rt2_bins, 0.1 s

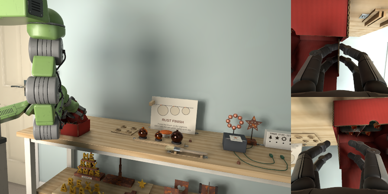R 502 -60 134, 76 0 -64, 1 100 1, 43, tips 19 -30 147, 18 30 146, -18 30 146, -18 -29 146. L 517 103 117, 93 2 -36, -2 100 -1, 0, tips 18 5 146, 18 -8 146, -18 -8 146, -18 5 146. Base. Camera -642 -819 477, 95 28 -16, 29 -96 5

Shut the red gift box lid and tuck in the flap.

0 121 122 134 128 128 128 167 128 128 128 128 128 128 128 128 128 128 128 128 128 128 128 128 128 128 255 128 128 128 128 128 128 128 128 128 128 128 128 128 128 128
